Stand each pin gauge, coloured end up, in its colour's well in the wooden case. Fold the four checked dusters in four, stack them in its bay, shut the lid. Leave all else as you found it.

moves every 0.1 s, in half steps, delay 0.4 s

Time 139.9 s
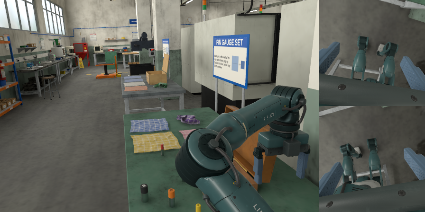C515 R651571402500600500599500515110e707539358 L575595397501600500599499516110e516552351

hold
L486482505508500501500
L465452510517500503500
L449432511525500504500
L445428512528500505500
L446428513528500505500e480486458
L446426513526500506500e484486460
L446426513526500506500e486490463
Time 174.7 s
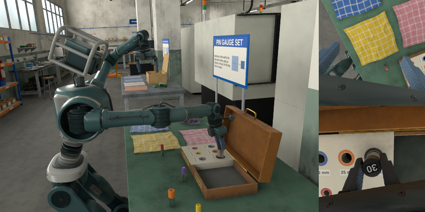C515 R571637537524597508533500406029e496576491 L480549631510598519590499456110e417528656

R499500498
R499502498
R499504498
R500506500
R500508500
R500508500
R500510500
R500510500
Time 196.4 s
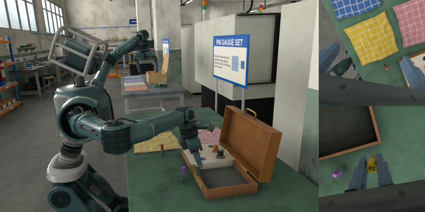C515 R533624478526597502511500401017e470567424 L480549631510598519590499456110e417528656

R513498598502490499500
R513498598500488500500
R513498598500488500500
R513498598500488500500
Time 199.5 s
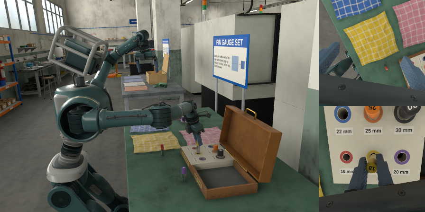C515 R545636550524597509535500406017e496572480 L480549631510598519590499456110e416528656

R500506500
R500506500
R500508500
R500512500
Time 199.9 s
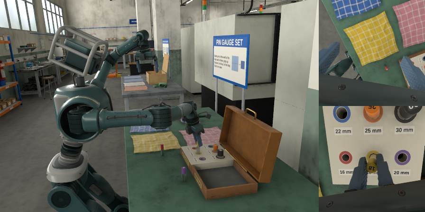C515 R545638550524597509535500406017e496573480 L480549631510598519590499456110e416528656

R500512500
R500512500
R500510500
R500510500
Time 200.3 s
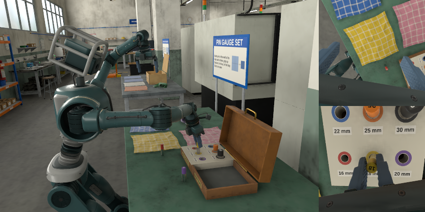C515 R545640550524597509535500406017e496574481 L480549631510598519590499456110e416528656

R500510500
R500512500
R500512500
R498512501
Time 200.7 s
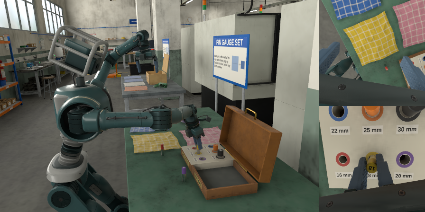C515 R545642550524597509535500406017e496575481 L480549631510598519590499456110e417528656

R498510501
R500510500
R500510500
R499508498
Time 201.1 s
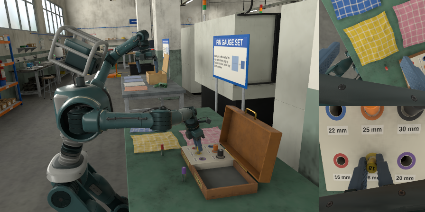C515 R545645550524597509535500406017e496577481 L480549631510598519590499456110e417528656

R500500500
hold
hold
hold
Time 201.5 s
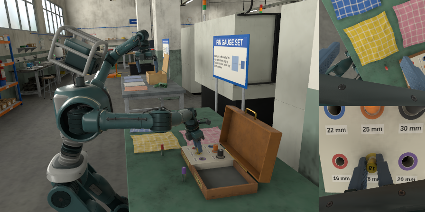C515 R545646550525596509535500406017e496577481 L480549631510598519590499456110e416528656

hold
hold
R500500500500500500521
hold
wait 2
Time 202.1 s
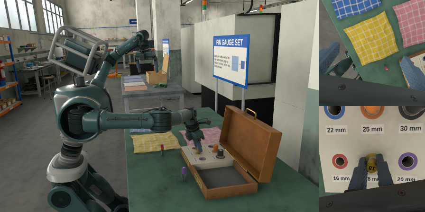C515 R545646550524597509535500406017e496577481 L480549631510598518590499456110e416528656

hold
hold
R499478498
R499458498
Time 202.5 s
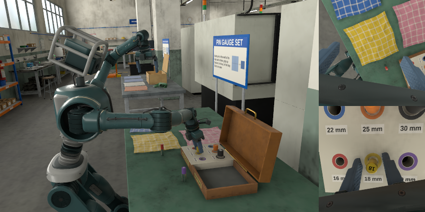C515 R545646550524597509535500406038e496577481 L480549631510598519590499456110e416528656

R500446500
R498450494
R482470461500504500500
R467492428500506500500
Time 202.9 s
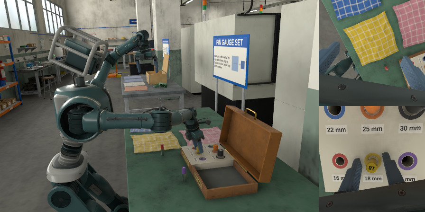C515 R545643550525597509535500406038e496575480 L480549631510598519590499456110e417528656

R457504408501508502500
R457504408501510502500
R456504409498510501500
R456504409498510501500
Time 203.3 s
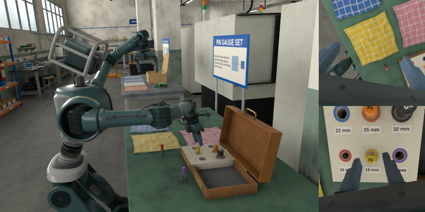C515 R542635545525597508533500406038e495571471 L480549632510598518590499456110e417528656

R456504409500510500500
R456504409500508500500
R456504409498508501500
R460506415500508503500
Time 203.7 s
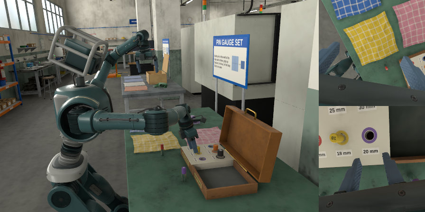C515 R533635526525597507527500404038e490570451 L480549632510598518590499456110e416528656

R475512447
R491518480500502500500
R500514500
R501506502
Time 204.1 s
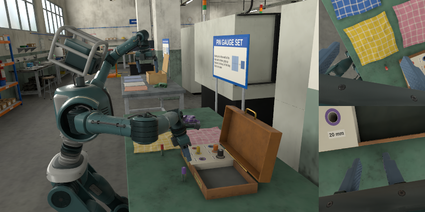C515 R523636507525597506521500402038e479571434 L480549631510598518590499456110e417528656

hold
hold
R501520502
R500538503498502501500e507510507
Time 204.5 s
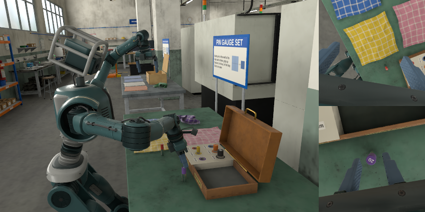C515 R521639502526597505519501402038e478572432 L480549632510598518590499456110e416528656

R500548503e510512510
R501544504
R500528503
R500508500
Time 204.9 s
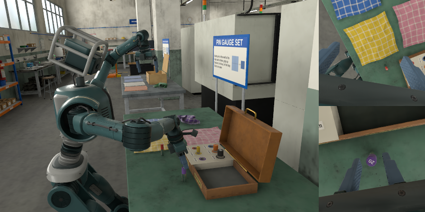C515 R521643502525597505519500402038e479573433 L480549631510598519590499456110e416528656

hold
hold
R500500500500500500462
hold
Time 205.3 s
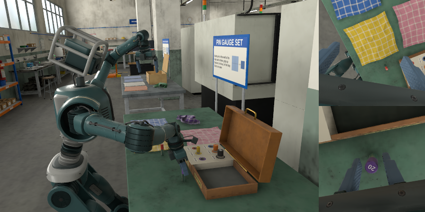C515 R521649503525597504518500402038e480575434 L480549631510598519590499456110e417528656

hold
hold
hold
hold
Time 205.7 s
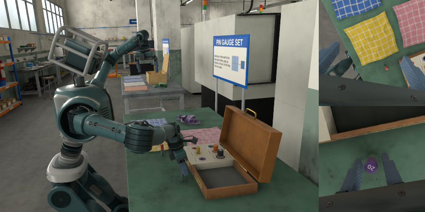C515 R521649503525597504518500402026e480575434 L480549631510598519590499456110e417528656

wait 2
R500490500
R500480500
R501474502
R502470503502498499500
R513446515
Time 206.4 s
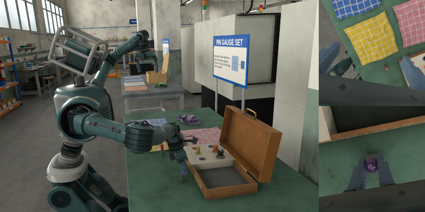C515 R521649503525597504518500402019e480575434 L480549631510598519590499456110e416528656

R522420528500500500500
R531406537
R533410540
R544440552500492500500
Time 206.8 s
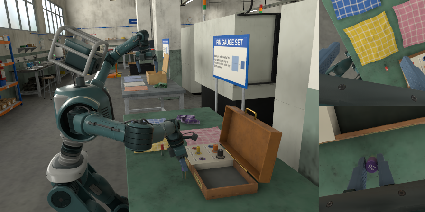C515 R521643503525597505519500402019e479572434 L480549631510598519590499456110e417528656

R554474567500484500500e538482571
R561494577500482500500
R560496575500482497500
R545510557500488497500
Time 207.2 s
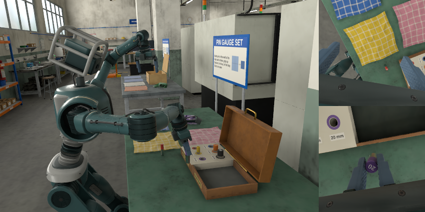C515 R528624511525597505519500402019e485565442 L480549631510598519590499456110e417528656

R530524535
R522532524
R520532522
R520530525
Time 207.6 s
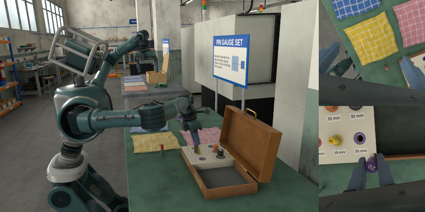C515 R541623526524597508532500405019e492565458 L480549632510598519590499456110e417528656

R518528522
R512518514
hold
hold
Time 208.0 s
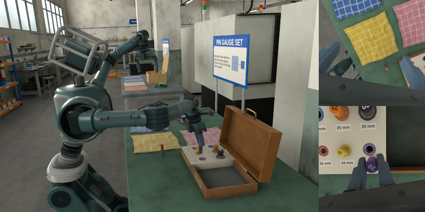C515 R546630532525597508532500405019e494569464 L480549631510598519590499456110e417528656

hold
R499506498
R497514500
R496518498
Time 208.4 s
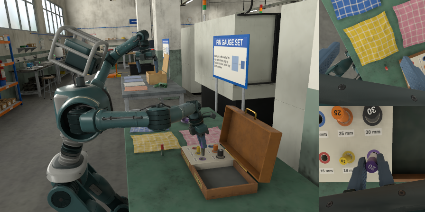C515 R548632534525597508532500405019e495570467 L480549631510598519590499456110e417528656

R496516498
hold
hold
hold
